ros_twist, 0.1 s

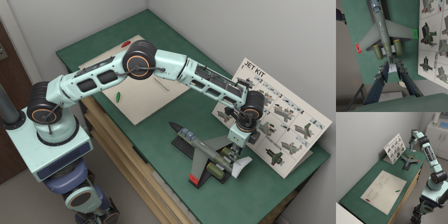R 493 -450 171, 0 0 -100, 99 17 0, 23. Base. Camera -74 -754 1203, 38 47 -80, 78 -62 0

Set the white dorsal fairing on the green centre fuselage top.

twist: {linear: {x: 0.052, y: 0.275, z: -0.013}, angular: {x: 0.00, y: -0.02, z: 0.40}}
gripper: {position: 0.023}
cmd_vel: {linear: {x: 0.000, y: 0.000}, angular: {z: 0.00}}
